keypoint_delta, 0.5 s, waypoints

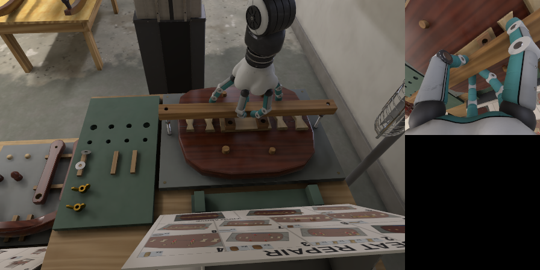R 120 476 460, -1 100 2, 6 2 -100, 30, tips 0 -26 146, 89 -29 144, 13 17 145, -13 17 146, -89 -29 145. Base. Camera 1435, 0 79 61, 100 -1 0

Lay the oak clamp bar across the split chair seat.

R500507500500500484498499514t500532479i500500500m507476490r493476490l500501501 B500500500
